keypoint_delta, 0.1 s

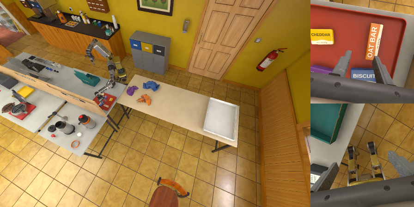R -1128 1431 1726, 0 100 0, -28 0 96, 110. L -868 1658 1017, 18 98 -9, -47 1 -88, 48. Base. Camera 1733, -1 86 51, 100 1 0

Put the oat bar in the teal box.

R500500500 L512504463507500500498501504
